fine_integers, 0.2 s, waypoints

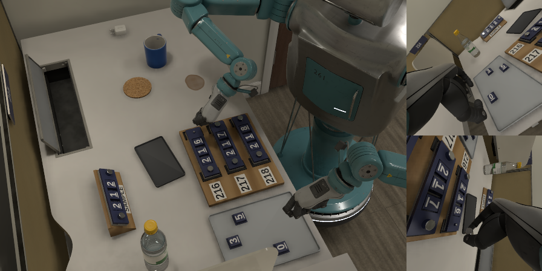R 509 -255 90, 15 -60 -79, 94 33 -7, 8, tips 15 27 124, 16 54 125, 6 45 64. L 601 188 158, 0 0 -100, -87 50 0, 22, tips 16 -21 107, 16 -73 108, 7 -44 74. Base. Camera 1214 386 1228, -46 -40 -79, -66 75 0
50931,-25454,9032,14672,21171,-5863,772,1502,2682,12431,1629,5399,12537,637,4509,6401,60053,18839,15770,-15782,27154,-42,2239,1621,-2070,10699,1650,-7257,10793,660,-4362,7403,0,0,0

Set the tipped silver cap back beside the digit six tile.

50297,-26800,9418,14165,23693,-5323,0,1598,3609,12244,1732,4485,12233,636,4504,6342,60048,18790,15782,-15779,27149,-27,2235,1626,-2079,10696,1619,-7170,10782,662,-4361,7327,2,1,0
